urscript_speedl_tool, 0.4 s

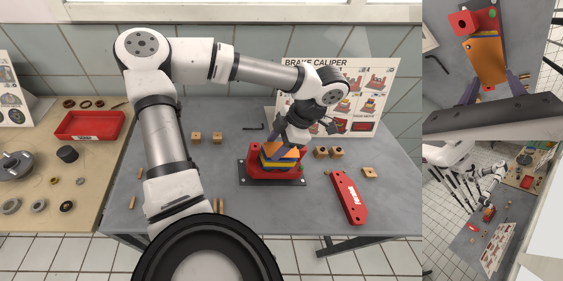R 188 454 329, -24 97 0, -1 0 -100, 57. Base. Head -3 52. Camera 605, 0 79 62, 100 0 0

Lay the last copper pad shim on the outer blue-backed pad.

speedl(in_tool([0.001, 0.001, 0.011, 0.00, 0.00, 0.00]), a=5)
rq_move(147)
set_base([0.000, 0.000, 0.000])
set_head([0.00, 0.00])
